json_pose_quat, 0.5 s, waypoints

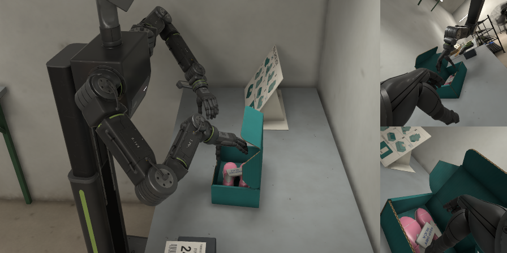R 435 13 117, 20 12 -97, 89 39 23, 81, tips 13 -11 103, 18 86 105, 3 87 105, -10 87 102, -23 84 88. L 303 222 138, 11 -44 -89, -58 70 -42, 66, tips 12 0 105, 18 -78 106, 3 -78 106, -10 -79 102, -24 -80 90. Base. Camera 577 -1189 990, -20 82 -53, 98 20 -5
{"right": {"position": [0.435, 0.013, 0.117], "rotation": [0.048, 0.544, 0.831, 0.106], "gripper": 0.081, "thumb": [0.013, -0.011, 0.103], "index": [0.018, 0.086, 0.105], "middle": [0.003, 0.087, 0.105], "ring": [-0.010, 0.087, 0.102], "little": [-0.023, 0.084, 0.088]}, "left": {"position": [0.303, 0.222, 0.138], "rotation": [0.018, 0.311, -0.921, 0.233], "gripper": 0.066, "thumb": [0.012, 0.000, 0.105], "index": [0.018, -0.078, 0.106], "middle": [0.003, -0.078, 0.106], "ring": [-0.010, -0.079, 0.102], "little": [-0.024, -0.080, 0.090]}, "base": [0.000, 0.000, 0.000]}

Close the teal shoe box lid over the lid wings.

{"right": {"position": [0.412, -0.031, 0.139], "rotation": [-0.038, 0.476, 0.875, 0.083], "gripper": 0.068, "thumb": [0.012, 0.000, 0.105], "index": [0.018, 0.080, 0.106], "middle": [0.003, 0.079, 0.105], "ring": [-0.010, 0.079, 0.102], "little": [-0.023, 0.079, 0.090]}, "left": {"position": [0.341, 0.222, 0.148], "rotation": [0.029, 0.340, -0.909, 0.237], "gripper": 0.058, "thumb": [0.012, -0.009, 0.105], "index": [0.018, -0.075, 0.106], "middle": [0.003, -0.076, 0.105], "little": [-0.024, -0.079, 0.090]}}
